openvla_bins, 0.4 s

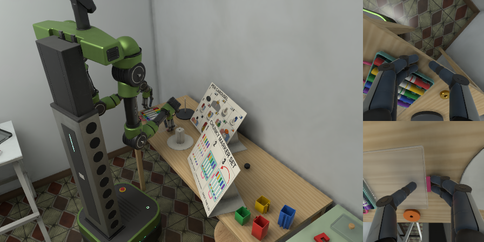R -89 43 1995, -1 79 61, 53 52 -67, 28, tips 0 -23 146, 12 22 147, -12 23 147. L -242 -108 2226, 3 83 56, 47 -50 72, 20, tips 0 19 145, 12 -18 147, -12 -18 147. Base. Camera 1169, -3 -83 -56

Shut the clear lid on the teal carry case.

125 117 124 138 125 132 34 128 128 128 128 128 128 128 128 128 128 128 128 128 128 128 43 128 128 128 128 128 128 128 128 128 128 128 128
